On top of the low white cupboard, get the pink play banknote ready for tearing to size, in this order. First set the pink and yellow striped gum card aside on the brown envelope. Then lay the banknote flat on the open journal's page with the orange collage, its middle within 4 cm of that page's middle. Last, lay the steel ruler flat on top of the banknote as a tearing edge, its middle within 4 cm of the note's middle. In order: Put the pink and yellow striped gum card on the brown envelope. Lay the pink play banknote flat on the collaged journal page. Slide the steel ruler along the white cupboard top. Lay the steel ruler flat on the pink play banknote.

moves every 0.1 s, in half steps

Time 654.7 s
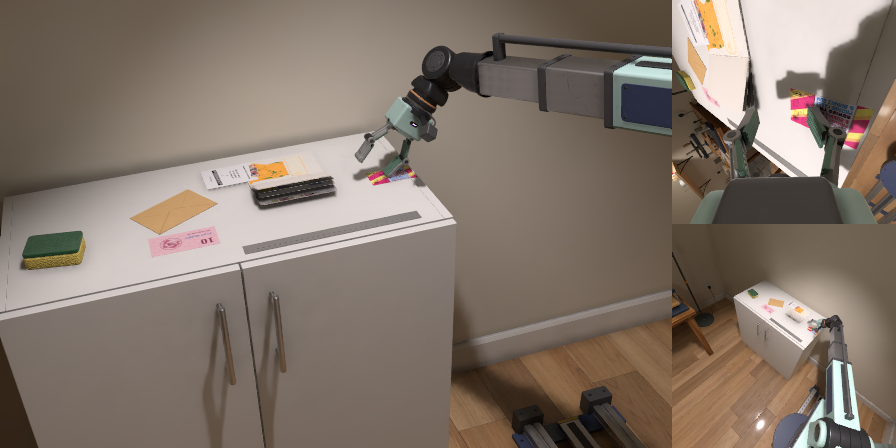C532 R513685603439577481573564523065e563637596

R557500519
R541502514
R523502508
R514500505
R512484505499500502500
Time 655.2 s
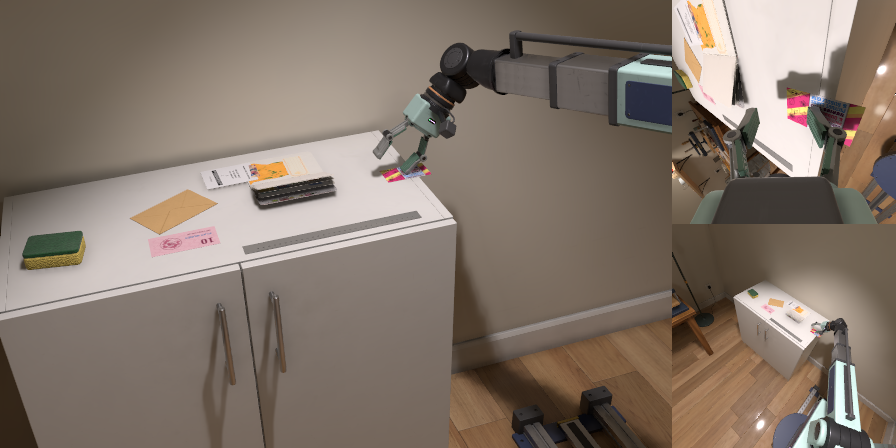C532 R520685606439577481573564523065e571637598

R516470506496500509500
R542470515492498525500
R571484524486496539500
R590496533483494550500
R592504533480494555500
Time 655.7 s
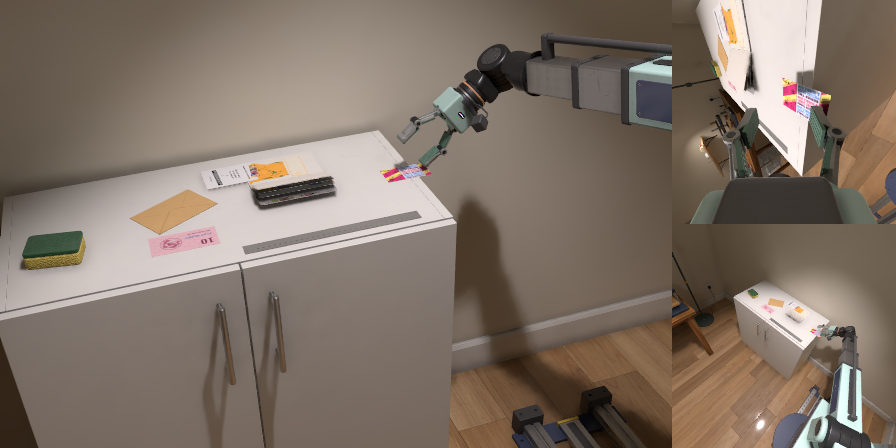C532 R533680610423557473554582519066e587641603

R576522529481496557500
R556538522480500555500
R521542509483500544500
R491530496488500532500
R468516488493500519500
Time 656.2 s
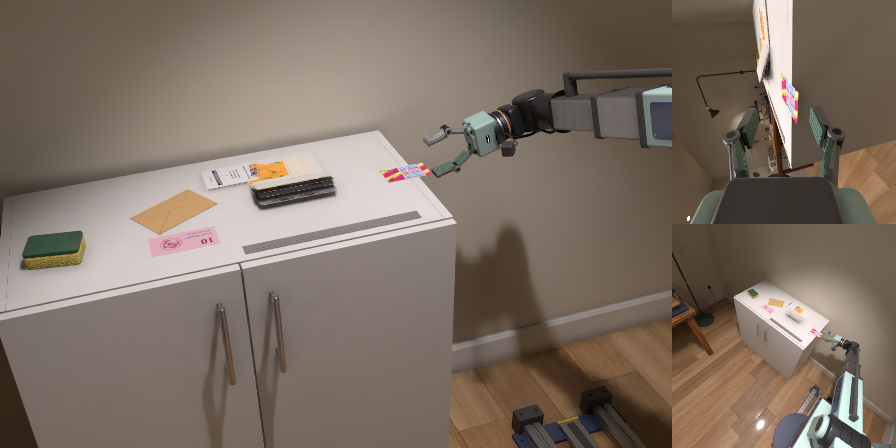C532 R540687612408523467522597508066e603664610

R461506486496500509500
R470502490
R484500494
hold
hold
hold
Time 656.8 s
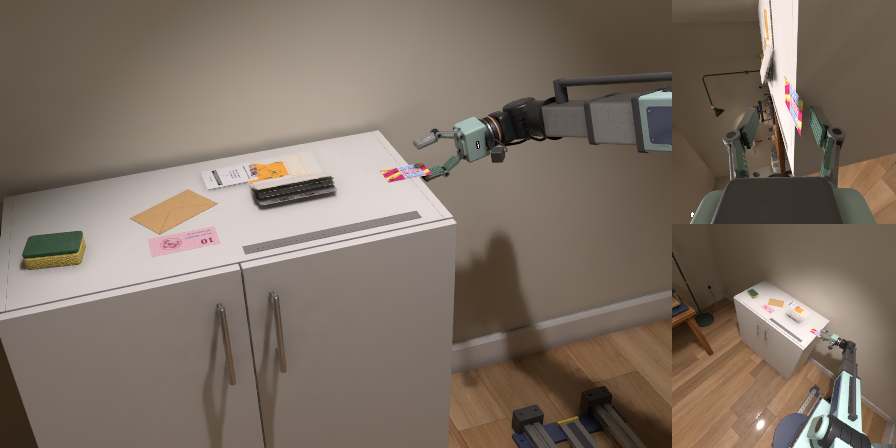C532 R536688611408521467520598507066e599667609

R500500500500500500460
R500500500500500500460
R500500500500500500460
R500500500500500500460
R500500500500500500475
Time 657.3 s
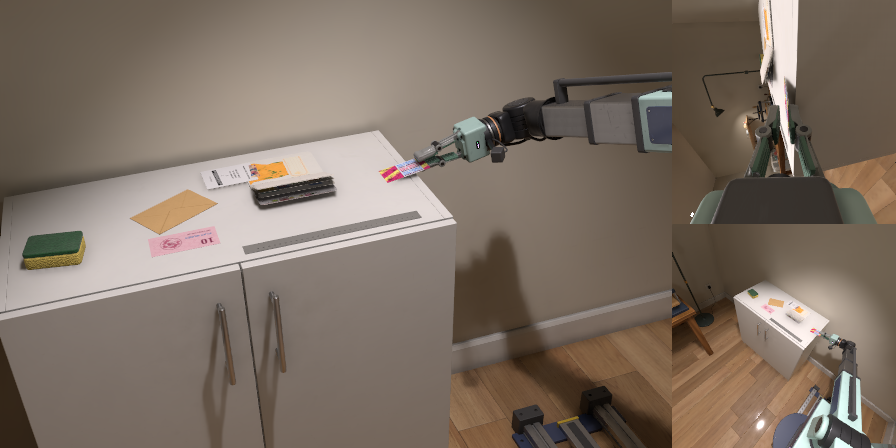C532 R536688611408521467520598507000e599667609

hold
hold
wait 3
R498478499501502498500
R493452498504504493500
R484424496505504486500
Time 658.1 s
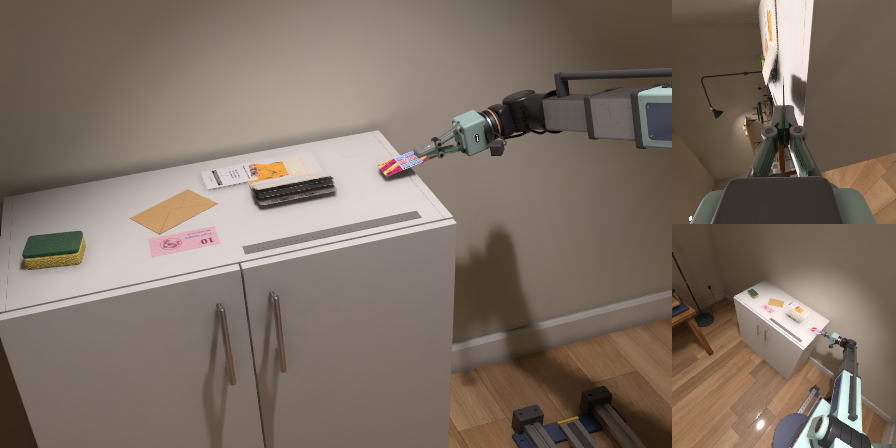C532 R535683611408524468522597508000e598663608

R471414493505506482500
R446422486508504475500
R421438478510502470500
R399454474513500465500
R387460473513500463500
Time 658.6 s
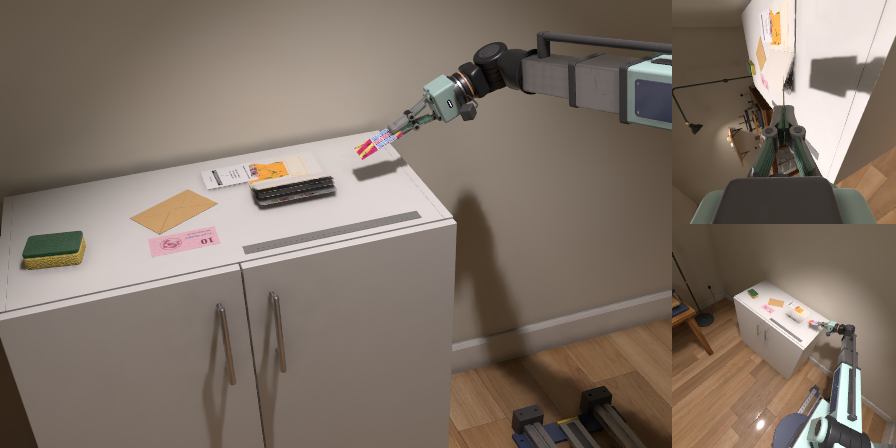C532 R520668607415545472543589514000e585640603

R380464471513502463500
R376468470513502463500
R375474468510500470500
R373478467507500479500
R372484465
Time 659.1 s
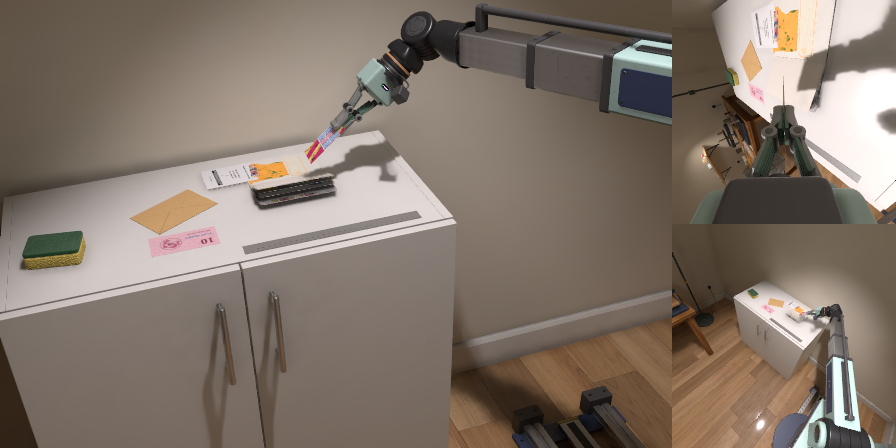C532 R492662600428566477563575520000e553624597

R372490465500500500500
R372496465500500506500
R372500465498500509500
R371504463498500509500
R372510465496500509500
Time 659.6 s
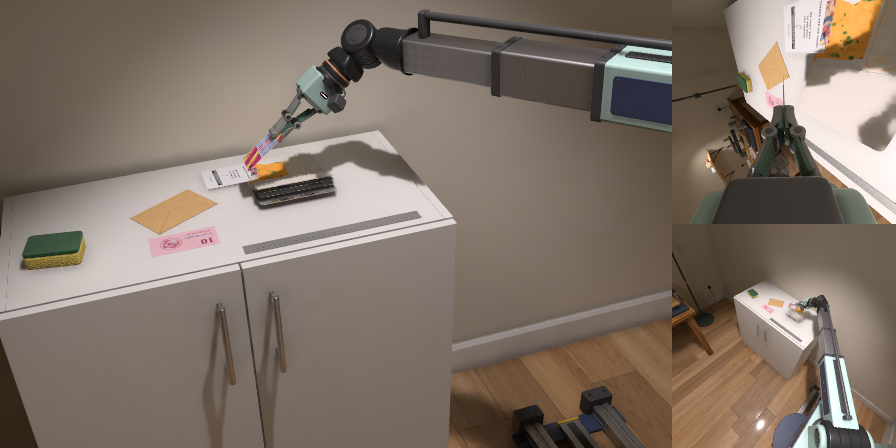C532 R463661593426563476560578519000e527624592

R372518465495500512500
R374526464494500516500
R376534466493500521500
R385540466494500522500
R403540473493500521500
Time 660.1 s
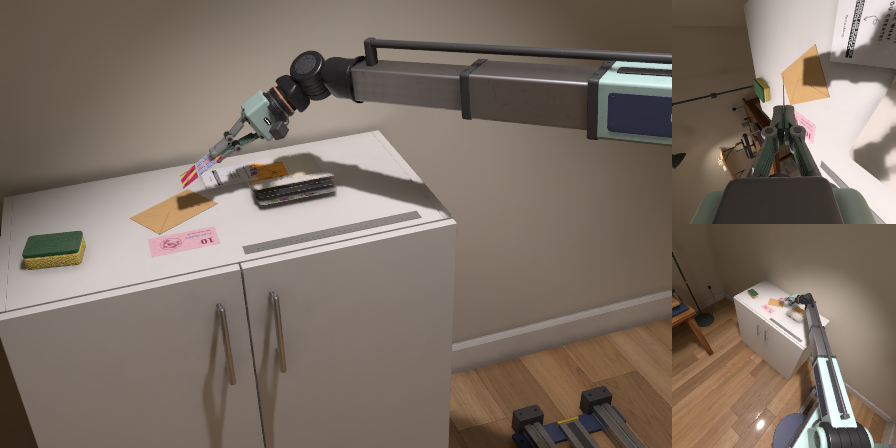C532 R435668585418551474549586516000e505634588

R425538477494500516500
R448536485495500512500
R464540489498500509500
R476542494500500506500
R482544497499500504500
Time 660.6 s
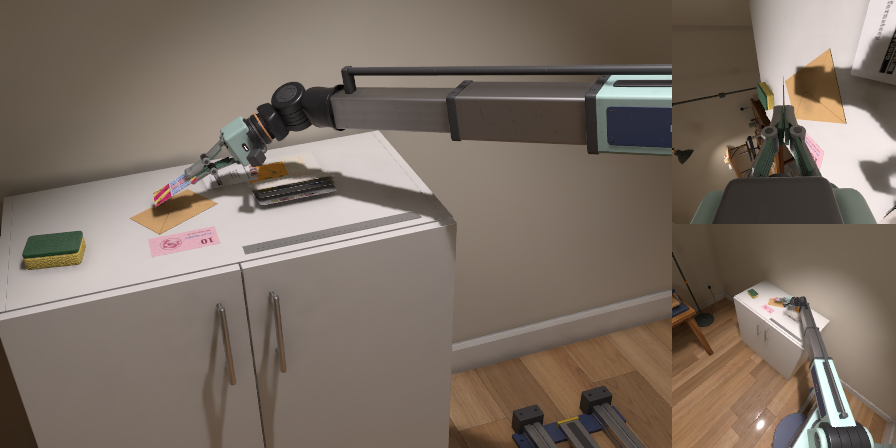C532 R425676583415544472542590514000e495647586

R487542497497502505500
R489538497
R493524498499500502500
hold
hold
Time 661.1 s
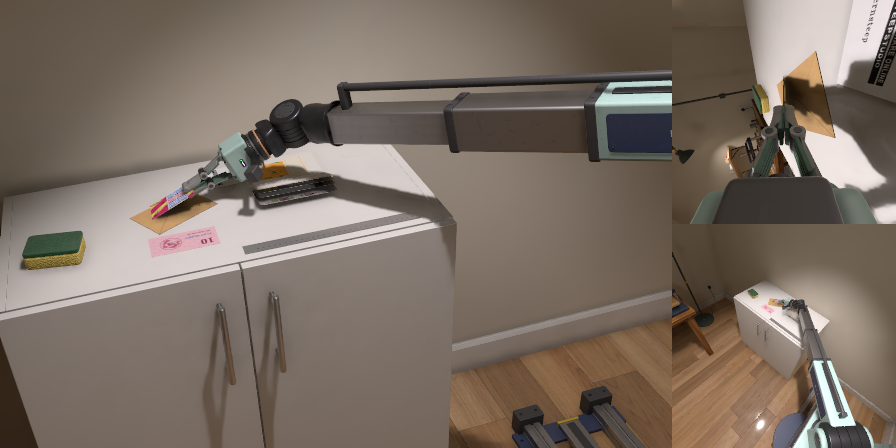C532 R423683582414542472540591513000e493654586

R500500500
hold
R500500500500500500524
hold
hold
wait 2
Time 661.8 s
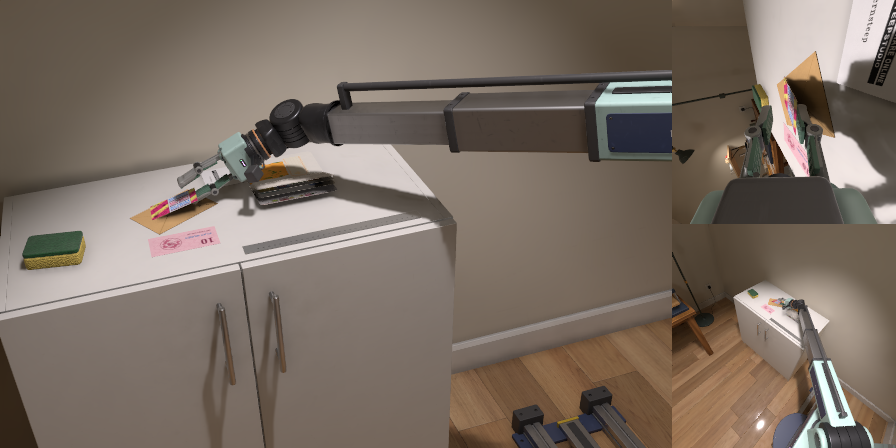C532 R423683582414542472540591513030e493654586

R500502500504500491500
R500504500507500479500
R500506500510500470500
R502508499511500466500
R502508499513500463500
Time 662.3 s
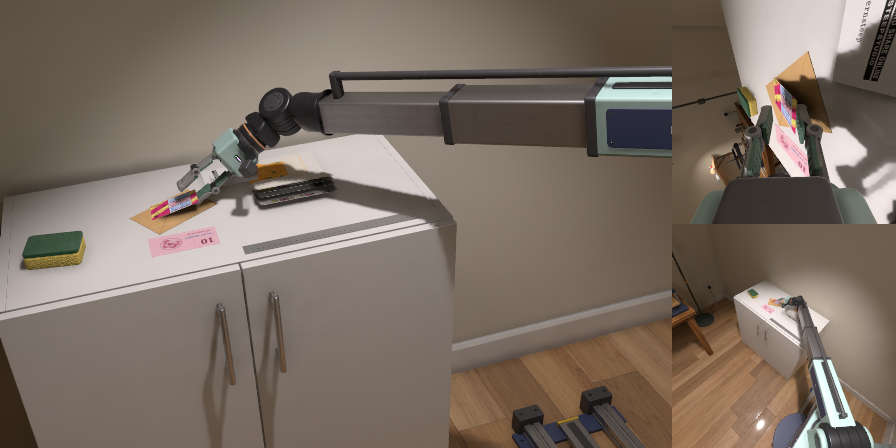C532 R423684582422558475555581518030e490648584

R504508501512500461500
R505508503514500461500
R505506505514500461500
R509504504513500463500
R516502504511500466500
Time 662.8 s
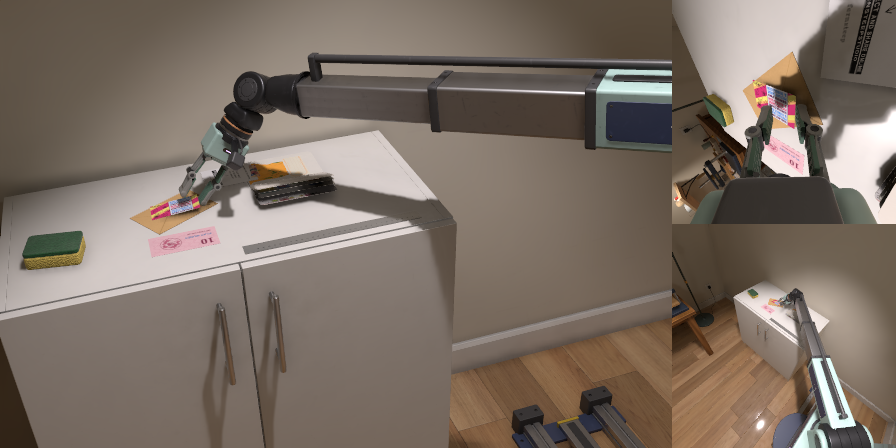C532 R425686582443580482576560525030e480638582

R522486506
R525470510
R528450511499500504500
R525440510497500511500
R518452505497500511500
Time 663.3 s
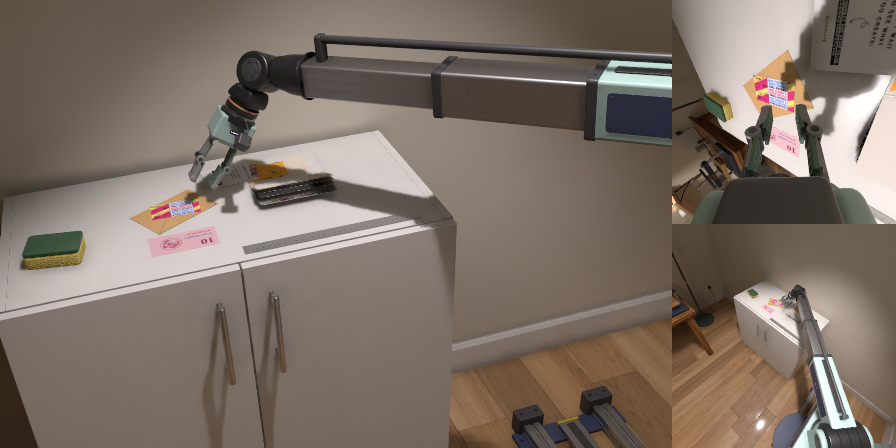C532 R430677584445582483578558525030e483630582

hold
hold
hold
hold
R492486488500500500536
R484470473502498501500
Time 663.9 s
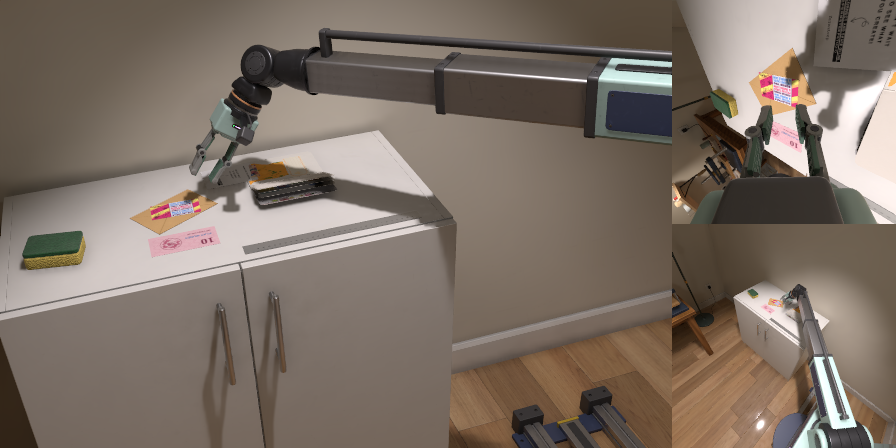C532 R430674584444581482577559525030e485627583

R472450452503494503500
R461442436505492503500
R451450420501494504500
R443468408499498504500
R439486399496502507500
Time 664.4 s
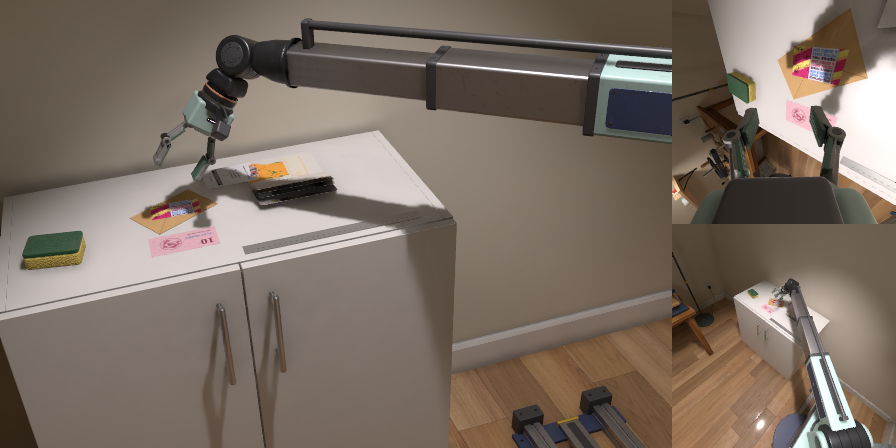C532 R420664568442579481574561529066e477619570

R439500399496504507500
R446524411495504505500
R454548425495504504500
R465568441
R473578456496502501500
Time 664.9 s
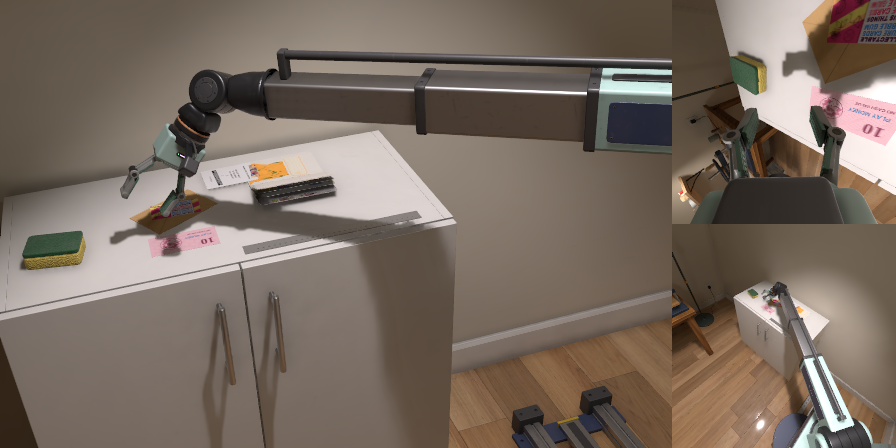C532 R409673550439577481573564525066e468626554

R481572468498502501500
R486562479498502501500
R492548488
R496540495
R499526498
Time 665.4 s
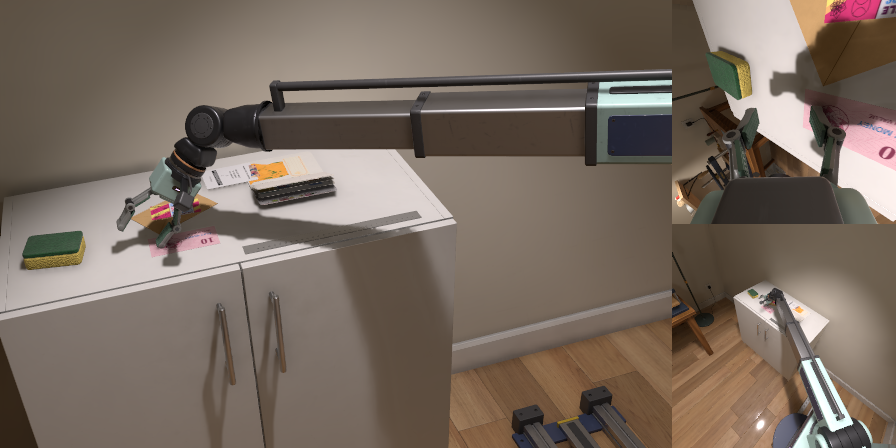C532 R407684546439577480573564523066e466638550

R500512500
hold
hold
hold
R507502502
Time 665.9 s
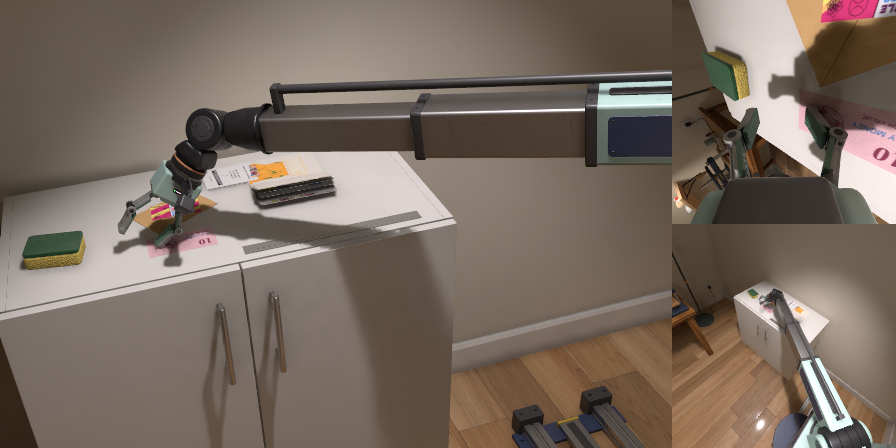C532 R407685546439577480573564523065e466639550

R518502505
R535502513
R550500517
R571500524
R587500528
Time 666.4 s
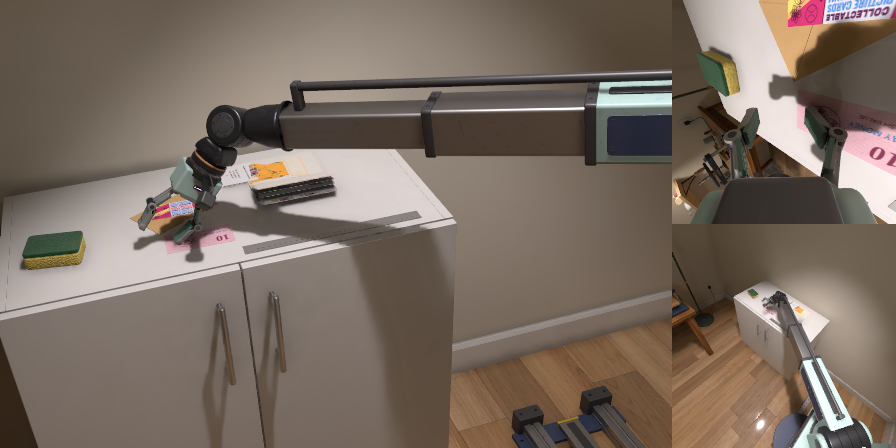C532 R417686549439577480573564523065e474639552

R596500532
R598502533
R598502533
R600502532
R600502532
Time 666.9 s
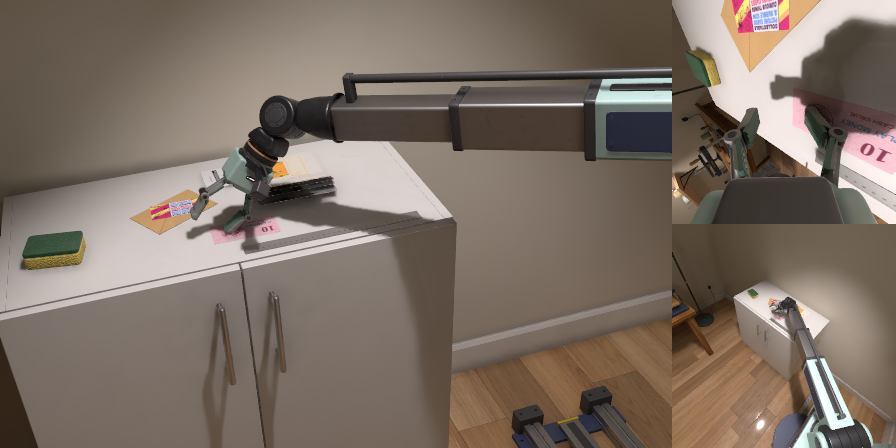C532 R439685556439576480573564523065e495639557

R600502532
R598502533
R598502533
R598502533
R598500533
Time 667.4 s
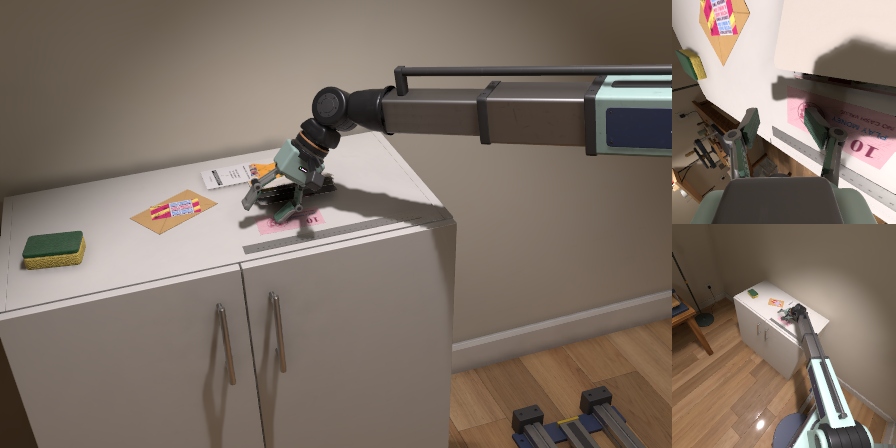C532 R462686563439576480573564523064e516639563

R598500533
R598500533
R598502533
R598502533
R598502533
